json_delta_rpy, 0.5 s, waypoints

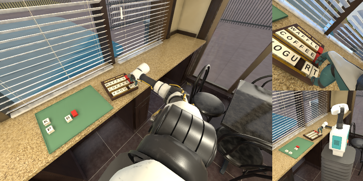R 440 -635 61, 1 -1 -100, 92 -39 1, 46, tips 15 16 124, 23 77 125, 6 78 125, -10 41 59, -22 40 54. Base. Head -56 46. Camera 36 -74 676, 39 -57 -72, -83 -56 0

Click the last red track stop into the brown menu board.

{"arm": {"position": {"x": 67.7, "y": 176.9, "z": 0.8}, "rotation": {"roll": 0.5, "pitch": 0.3, "yaw": 3.8}, "grip": 0.47, "thumb": {"thumb_x": -0.1, "thumb_y": 0.4, "thumb_z": 0.0}, "index": {"index_x": 0.4, "index_y": 0.7, "index_z": 0.1}, "middle": {"middle_x": 0.0, "middle_y": -0.4, "middle_z": 0.0}, "ring": {"ring_x": 0.1, "ring_y": -1.2, "ring_z": 7.1}, "little": {"little_x": 1.2, "little_y": -0.7, "little_z": 5.5}}, "head": {"pan": 0.1, "tilt": 0.0}}
